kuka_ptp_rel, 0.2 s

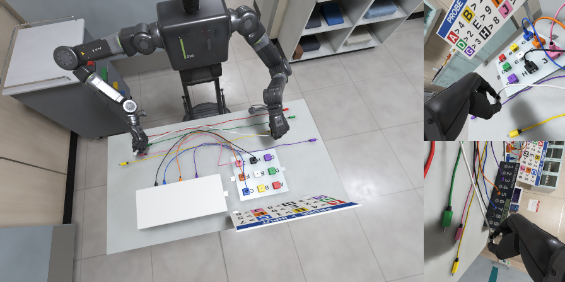R joints 14 90 -59 127 -30 -41 44, 390 -408 99, 63 -56 -54, 66 75 0, 2, tips 16 36 124, 16 60 125, 7 45 62, -10 42 56, -22 42 51. L joints 22 38 -19 119 19 -92 32, 460 290 116, 2 13 -99, -99 -10 -3, 3, tips 15 -33 124, 16 -58 125, 7 -45 64, -10 -43 57, -21 -41 52. Torso joints 351. Base. Camera 770 -48 1003, -36 3 -93, 19 98 -5

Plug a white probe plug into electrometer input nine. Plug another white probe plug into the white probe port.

R: PTP_REL {A1 1.77, A2 -2.42, A3 1.91, A4 -6.30, A5 -2.82, A6 12.23, A7 -1.16}
R: GRIP(0.0)
R: SET_index({index_x 0.1, index_y -1.1, index_z -0.5})
R: SET_ring({ring_x 0.2, ring_y 1.0, ring_z 0.0})
L: PTP_REL {A1 3.45, A2 -3.79, A3 2.13, A4 -6.72, A5 4.56, A6 3.74, A7 -0.14}
L: GRIP(0.0)
L: SET_thumb({thumb_x 0.1, thumb_y -3.2, thumb_z -1.6})
L: SET_index({index_x 0.5, index_y 3.6, index_z -1.5})
L: SET_middle({middle_x 0.0, middle_y 0.0, middle_z -1.1})
L: SET_ring({ring_x 0.2, ring_y 0.2, ring_z -0.9})
L: SET_little({little_x -0.5, little_y -0.1, little_z -1.1})
